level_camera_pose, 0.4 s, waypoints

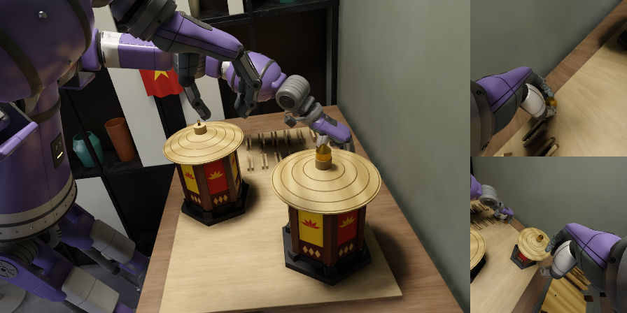R -47 190 427, 0 100 0, 98 0 18, 34, tips 15 22 124, 21 72 125, 4 71 125, -12 72 122. L 191 528 731, -1 100 0, -96 -1 27, 18, tips 15 -31 124, 24 -64 125, 6 -63 125, -10 -41 57. Base. Camera 564, -8 54 84, 99 15 0
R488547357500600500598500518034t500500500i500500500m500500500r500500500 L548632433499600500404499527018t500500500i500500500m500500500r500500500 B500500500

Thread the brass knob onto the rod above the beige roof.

R488547357500600500598500518035 L542615431499600500402499519003t502489497i499508497m500505498r499498498
